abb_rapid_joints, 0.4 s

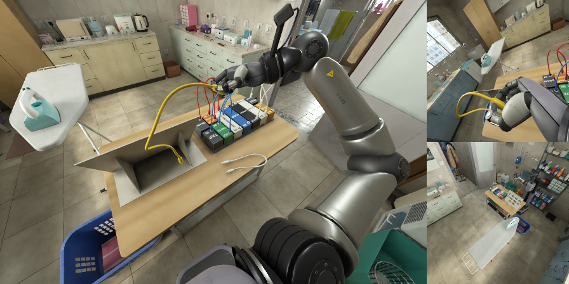R joints 128 87 92 109 141 69 -113, 382 -178 1216, -18 95 -26, 94 9 -33, 4, tips 16 27 91, 15 48 92, 5 38 52, -8 36 47. Torso joints 703. Base. Head -28 48. Camera 120 -39 1375, 59 -31 -74, -47 -88 0
MoveAbsJ [128.1,87.3,91.7,109.2,141.4,68.8,-113.2], vmax, fine, tool0;
g_MoveTo 3.8;
Set_thumb [15.5,26.6,90.9];
Set_index [15.3,47.7,91.6];
Set_middle [5.0,38.3,52.4];
Set_ring [-8.4,36.3,46.9];
Set_torso [703.2];
Set_base [0.0,0.0,0.0];
Set_head [-28.0,47.9];

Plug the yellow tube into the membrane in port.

g_MoveTo 0.0;
Set_thumb [15.5,35.6,86.9];
Set_index [17.6,38.7,86.5];
Set_middle [5.0,37.5,53.3];
Set_ring [-8.4,35.8,47.3];
Set_head [-27.9,47.9];
